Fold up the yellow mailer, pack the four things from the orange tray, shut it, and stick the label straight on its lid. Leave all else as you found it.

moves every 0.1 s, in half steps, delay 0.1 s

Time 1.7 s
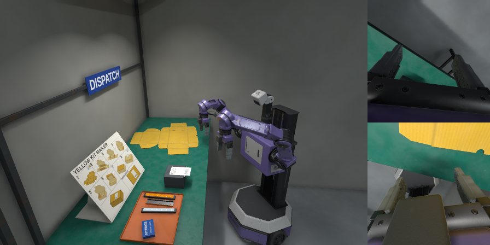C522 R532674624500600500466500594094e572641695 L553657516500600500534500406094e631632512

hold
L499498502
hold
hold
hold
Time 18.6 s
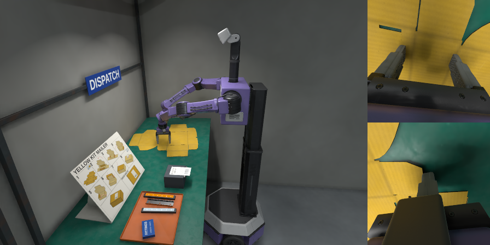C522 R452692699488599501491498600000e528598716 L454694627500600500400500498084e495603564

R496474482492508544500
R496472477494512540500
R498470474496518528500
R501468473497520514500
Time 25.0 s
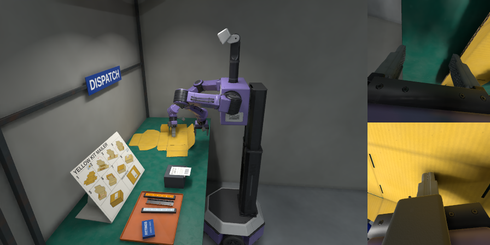C522 R472693653500594465474533591000e531603718 L527680634502594534400499507083e494580555

L448478499481500501500
L442482498479500500500
L432492499478498499500
L425506500478496499500
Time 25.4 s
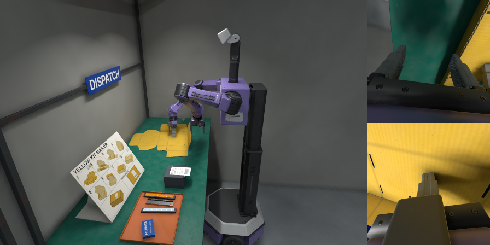C522 R472693653499594466474533591000e531603718 L518676634501598522400500506083e496573557

L424520502479496500500e497520519
L428532502479496500500
L435542503479496500500
L442544502482494499500
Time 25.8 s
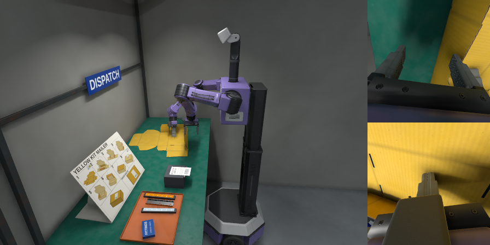C522 R472693653500594466473533591000e531603718 L506680634500600509400500503084e495577562

L464512503487496500500
L486474501491496500500
L496442500495498502500e507462492
L501442498496498500500e506464489
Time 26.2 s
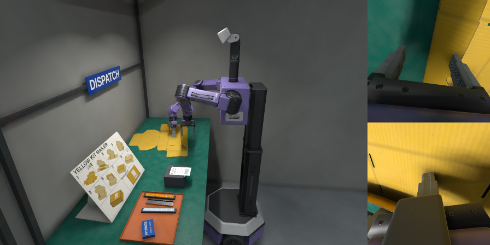C522 R472693653500594465474533591000e531603718 L503678634500600502400500500084e496576564

L502484496e502490496
L502534496e498518508
L501546498e497524510
L497528501e499512506
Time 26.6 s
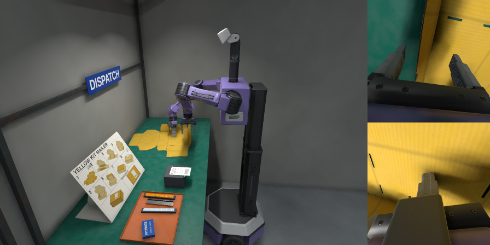C522 R472693653500594466474533591000e531603718 L503678633501600500400501500084e496575564

L497506501e500500500
Le500500500
hold
hold
hold
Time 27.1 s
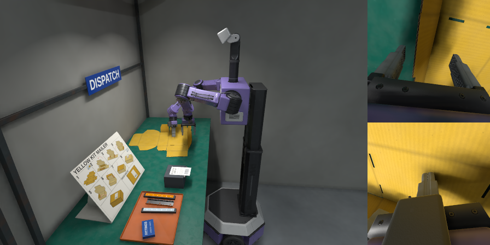C522 R472693653500594466474533591000e531603718 L503680633500600500400500500084e496577565

L496502503
L495504502
hold
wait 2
L493500501500500500460
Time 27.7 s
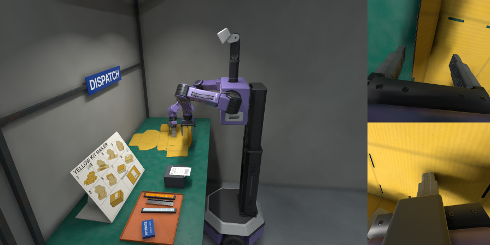C522 R472693653500594466474533591000e531603718 L503680634500600500400500500084e496577565

L488500500500500500460
L484502500499500502460
R508522502503498499500 L484502500499500502460
R507496504506492501500 L488502500500500500460
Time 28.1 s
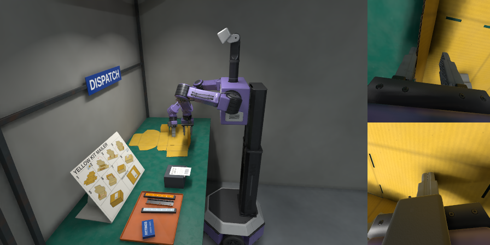C522 R472693653500594466473533591000e531603718 L501680633500600500400500500044e496577565

R511462506513484505500 L492498498500500500460
R526424512520476509500e512446520 L497498485500502500460
R543398512525472513500e523432529 L499496465500506500480e494494469
R568404514528468511500e528436529 L500498434500508500500e490490442
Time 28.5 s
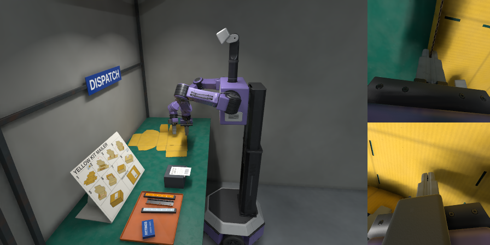C522 R476682654499597476461522589000e532595721 L500680631500600500400500501003e496576562

R579422514528466506500 L497500409500512500500e492486423
R591446513527466501500 L495502392500512500500e495482409
R598464512525466500500 L494502390500512500500e501484407
R612484511523466499500 L495500404498510499500e504488418
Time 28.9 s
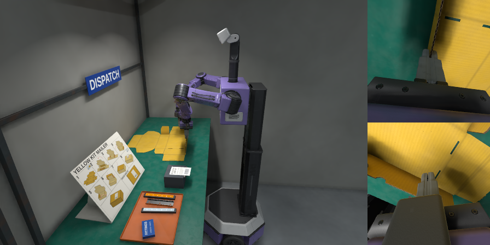C522 R490671656499599489444508583000e537588725 L499680616500600501400499509003e495574551

R616496509519468499500 L498500424498510499500
R586502506513478498500 L500502454
R543502505
hold
